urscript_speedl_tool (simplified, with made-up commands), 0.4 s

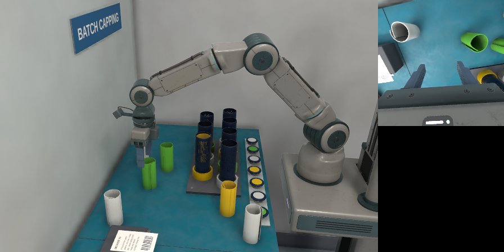R -140 564 945, -2 100 1, 21 0 98, 67. Base. Camera 756, 0 43 90, 100 0 0

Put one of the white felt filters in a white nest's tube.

speedl(in_tool([0.128, -0.172, 0.067, 0.00, 0.03, 0.00]), a=5)
rq_move(99)
set_base([0.000, 0.000, 0.000])
